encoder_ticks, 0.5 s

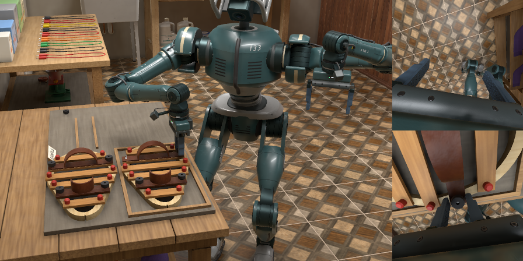R joints 62 41 -69 118 -107 100 129, 385 -145 63, 0 1 -100, -85 -53 -1, 33. L joints 117 71 -92 111 107 -108 42, 380 342 274, 0 0 -100, 0 -100 0, 110. Torso joints 255. Base. Camera 1920 356 855, -88 -25 -41, -28 96 0
2753,2520,1262,3386,826,3186,3510,33,3374,2861,1001,3306,3260,817,2522,110,255,0,0,2048

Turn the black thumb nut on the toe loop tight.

2802,2532,1204,3387,850,3147,2746,33,3373,2861,1001,3306,3260,817,2522,110,255,0,0,2048
